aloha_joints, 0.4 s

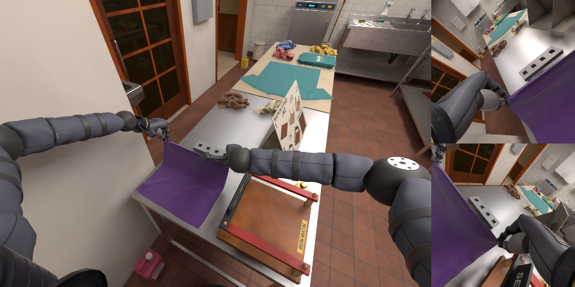R joints 78 11 -103 91 31 -66 90, 566 73 143, 11 6 -99, 98 18 12, 0, tips 13 43 125, 20 51 126, 6 45 63, -10 43 56, -22 42 51. L joints 84 60 -110 77 99 -19 -8, 642 382 144, 14 -5 -99, -93 33 -15, 0, tips 15 -39 126, 19 -51 126, 6 -45 63, -10 -43 56, -22 -42 50. Torso joints 800. Base. Head 14 45. Camera 129 20 694, 69 17 -71, 24 -97 0
[1.459, 1.052, -1.917, 1.344, 1.734, -0.335, -0.143, 0.00, 0.015, -0.039, 0.126, 0.019, -0.051, 0.126, 0.006, -0.045, 0.063, -0.010, -0.043, 0.056, -0.022, -0.042, 0.050, 1.361, 0.186, -1.802, 1.585, 0.550, -1.144, 1.570, 0.00, 0.013, 0.043, 0.125, 0.020, 0.051, 0.126, 0.006, 0.045, 0.063, -0.010, 0.043, 0.056, -0.022, 0.042, 0.051, 0.800, 0.000, 0.000, 0.000, 0.245, 0.784]

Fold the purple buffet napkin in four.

[1.372, 0.970, -1.862, 1.223, 1.802, -0.289, -0.220, 0.00, 0.017, -0.056, 0.120, 0.019, -0.037, 0.120, 0.006, -0.045, 0.063, -0.010, -0.043, 0.056, -0.021, -0.042, 0.050, 1.325, 0.167, -1.815, 1.482, 0.511, -1.091, 1.560, 0.00, 0.016, 0.056, 0.120, 0.019, 0.037, 0.120, 0.006, 0.045, 0.063, -0.011, 0.043, 0.055, -0.022, 0.042, 0.051, 0.800, 0.000, 0.000, 0.000, 0.245, 0.784]
